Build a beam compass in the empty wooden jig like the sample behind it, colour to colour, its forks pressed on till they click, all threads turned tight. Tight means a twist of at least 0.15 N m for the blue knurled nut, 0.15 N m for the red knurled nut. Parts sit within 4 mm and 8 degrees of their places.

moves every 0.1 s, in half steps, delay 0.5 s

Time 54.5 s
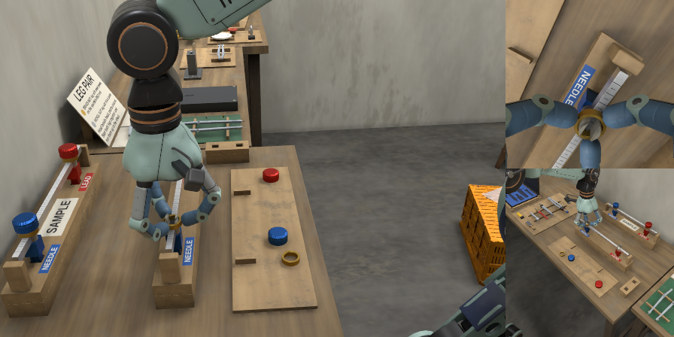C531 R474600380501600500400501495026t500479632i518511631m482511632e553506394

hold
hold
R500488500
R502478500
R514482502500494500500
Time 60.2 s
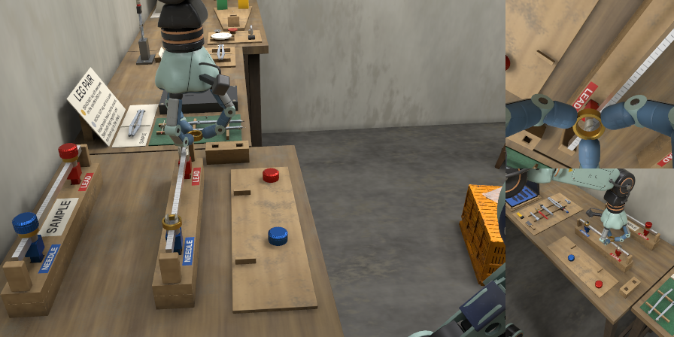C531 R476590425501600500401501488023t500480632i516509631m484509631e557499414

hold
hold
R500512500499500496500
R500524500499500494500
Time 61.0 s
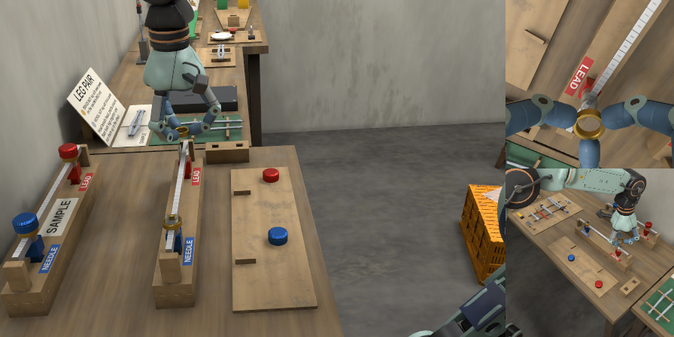C531 R471592429500600500400500495023t500480632i516509631m484509631e553504416

R500514500
R500512500
R500508500
R500508500i498499499m502499499
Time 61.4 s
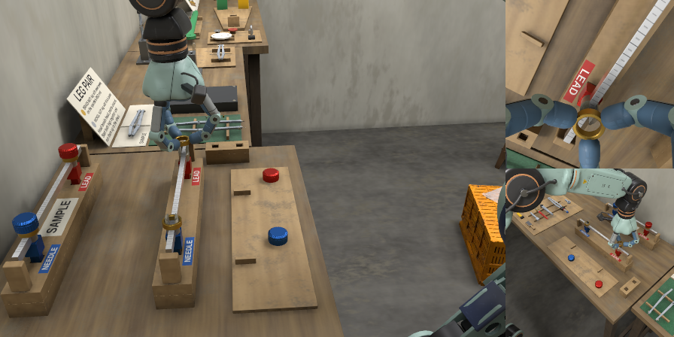C531 R471596429503600500400502495023t500480632i516509631m484509631e551507417

Rt500501500i499500500m501500500
Rt500499500i501501500m499501500
Rt500497500i503502500m497502500
Rt500495500i504502500m496502500
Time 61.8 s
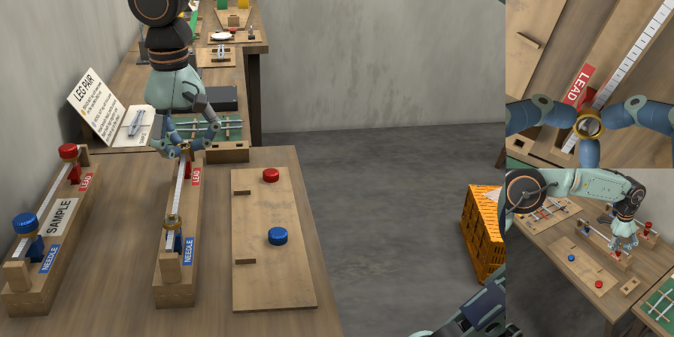C531 R471599429503600500400503495023t500480632i516509631m484509631e551508417

hold
Rm497501500
Ri502501501m498501501
hold
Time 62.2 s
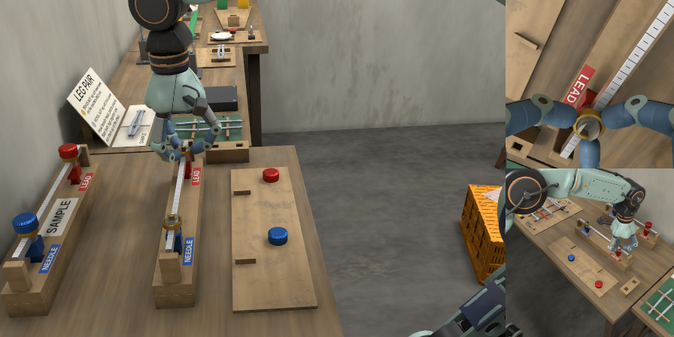C531 R471600429502600500400502495024t500479632i517510631m483510632e550508417

Rm499501501
hold
hold
R500488500
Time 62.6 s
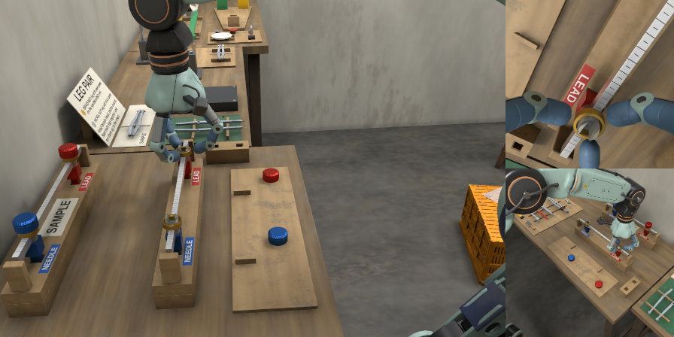C531 R471600429502600500400502495034t500475632i521512632m479512632e550508417

R502478500500498500500t500498500i502501500m498501500
R513482504500484500500
R527492508500466500500t500498501i502501500
R551500517498442500500
R574506524498422500500
R593514532498414500500
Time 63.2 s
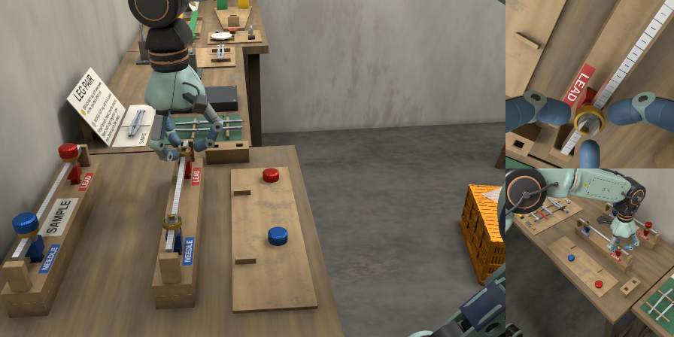C531 R471599429502600500400502494035t500474632i522513632m478513633e551508417

R606522534498410500500
R599530531500410500500
R584534527500414500500
R557540518500434500500
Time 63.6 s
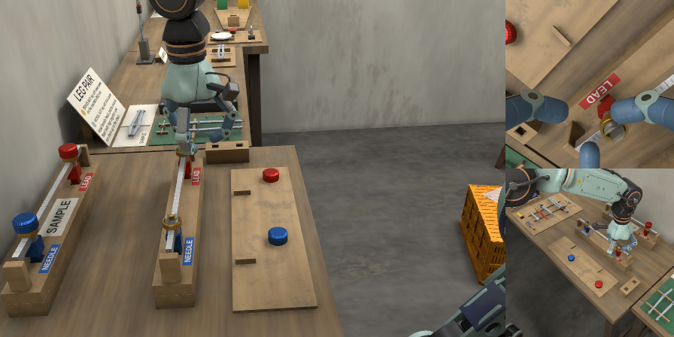C531 R480597432502600500408501462040t500472633i524514632m476514633e555501417

R536542511500454500500
R517534506500476498500
R504522501
R500510500
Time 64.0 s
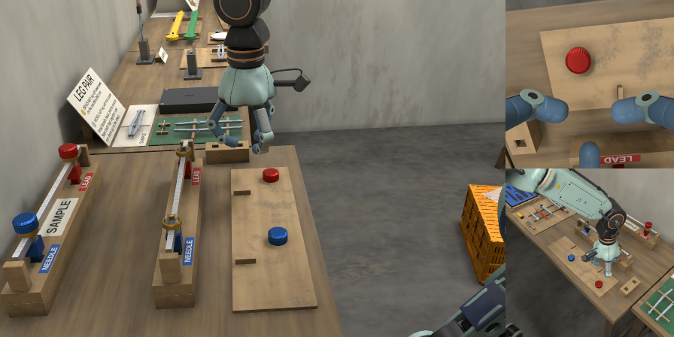C531 R501603439500600500452500412040t500472633i524514632m476514633e566489418

hold
R500500500
hold
R498504500
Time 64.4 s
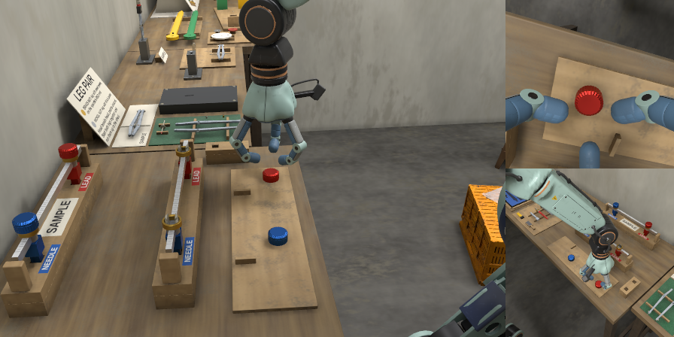C531 R508611441500600500479500402040t500472633i524514632m476514633e568488420

R498516500
R500528500
R500534500
R500532500t500502500
R500522500t500504499i497498499m503498499
